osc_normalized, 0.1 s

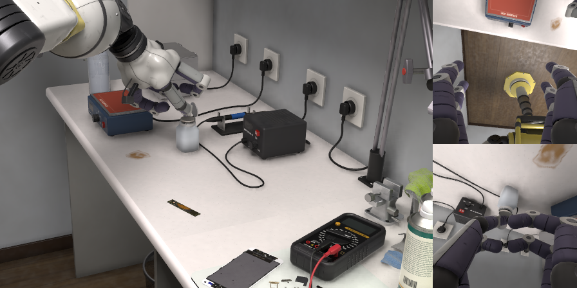R 1005 56 112, 64 12 -76, -40 90 -19, 0, tips 1 0 235, 29 18 173, -29 18 173, -29 -18 173. L 709 323 272, 0 0 -100, 6 -100 0, 202, tips 29 117 235, 29 -117 235, -29 -117 235, -29 117 235. Camera 267 -1304 675, 48 78 -39, 86 -52 2

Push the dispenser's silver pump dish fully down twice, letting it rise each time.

[0.001, -0.001, -0.040, 0.000, 0.000, 0.000, 1.00, 0.000, 0.000, 0.000, 0.000, 0.000, 0.000, 0.000, 0.000, 0.000, 0.000, 0.000, 0.000, 0.000, 0.000, 0.000, 0.000, 0.000, 0.000, -1.00, 0.000, 0.000, 0.000, 0.000, 0.000, 0.000, 0.000, 0.000, 0.000, 0.000, 0.000, 0.000]
